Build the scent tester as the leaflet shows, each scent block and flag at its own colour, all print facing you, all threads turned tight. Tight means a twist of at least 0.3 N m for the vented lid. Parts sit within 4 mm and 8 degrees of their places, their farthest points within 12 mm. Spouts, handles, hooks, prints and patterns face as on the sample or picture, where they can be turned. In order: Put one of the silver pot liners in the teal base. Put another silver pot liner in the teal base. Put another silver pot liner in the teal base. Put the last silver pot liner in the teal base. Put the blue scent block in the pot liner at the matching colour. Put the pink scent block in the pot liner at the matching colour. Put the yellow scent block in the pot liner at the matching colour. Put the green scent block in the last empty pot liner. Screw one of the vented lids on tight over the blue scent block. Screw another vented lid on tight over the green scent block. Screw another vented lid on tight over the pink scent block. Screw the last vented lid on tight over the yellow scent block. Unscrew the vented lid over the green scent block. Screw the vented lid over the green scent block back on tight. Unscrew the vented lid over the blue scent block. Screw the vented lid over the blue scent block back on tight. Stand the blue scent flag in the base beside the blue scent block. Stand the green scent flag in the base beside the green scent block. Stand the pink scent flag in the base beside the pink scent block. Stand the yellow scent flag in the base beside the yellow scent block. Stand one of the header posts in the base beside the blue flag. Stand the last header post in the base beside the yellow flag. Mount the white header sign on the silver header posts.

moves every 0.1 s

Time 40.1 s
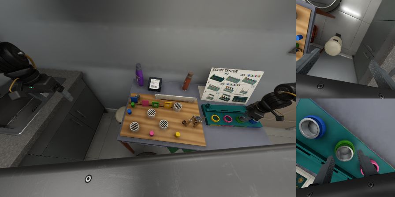C555 R665659321500600500436500423051e654555272 L395596315500600500400500497110e356512270

R472471501500480500503
R459476502500471500500
R449483502500466500500
R445490502500465500500e499495506
R443497501500465500500e497496515
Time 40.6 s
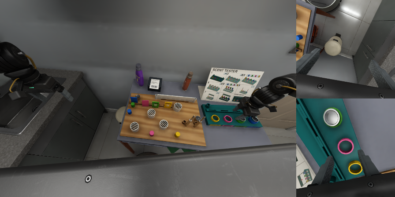C555 R642649323501600501485501401054e655552269 L395596315500600500400500497110e356512271

R443501501500467500500e494496521
R443505501499468500500
R443508501499468501500
R444513501499468501500
R446515501500469501500
